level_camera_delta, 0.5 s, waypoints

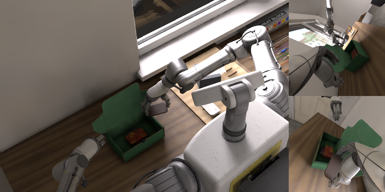R -65 1474 1200, 0 100 0, -97 0 -26, 85, tips 10 0 134, 26 101 135, 7 102 135, -11 47 61. L -331 1441 978, -8 79 60, -70 39 -60, 55, tips 13 -15 134, 25 -87 136, 7 -86 135, -11 -44 71. Base. Camera 2383, -6 75 66, 100 8 0

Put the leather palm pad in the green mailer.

R404521434499469501485t501512501i499494501m500494500r500500500 L499500500500500500499t500500500i500500500m500499500r500500500 B500500500
